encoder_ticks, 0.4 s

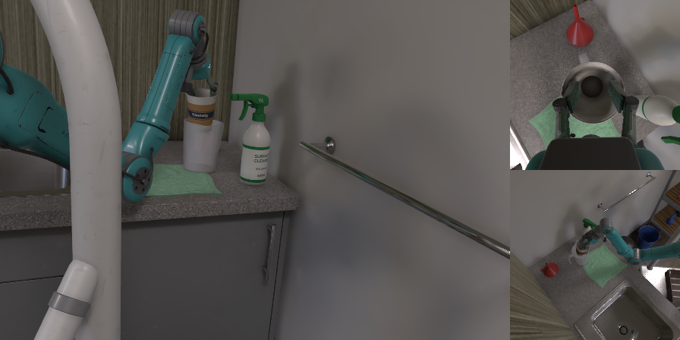R joints 2 48 103 8 -112 -12, 1030 5 1136, 62 11 -78, 25 -97 7, 53. Camera -73 -598 1301, 90 34 -29, 38 -92 10
2070,2593,3224,2139,768,1909,53

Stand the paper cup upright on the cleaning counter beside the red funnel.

2065,2599,3286,2139,770,1917,54
